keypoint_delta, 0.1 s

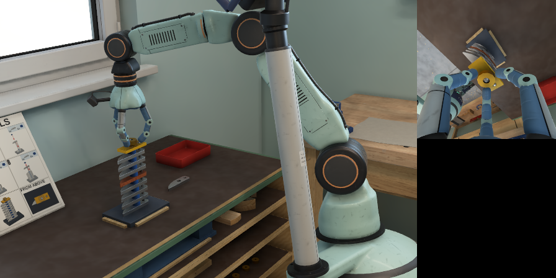R -228 476 1425, 0 100 -1, 25 1 97, 38, tips 0 -27 146, 24 13 147, -23 14 146. Base. Camera 707, -1 32 95, 100 4 0

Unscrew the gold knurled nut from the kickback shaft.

R500501500473499510527499490t500500500i500500500m500500500 B500500500
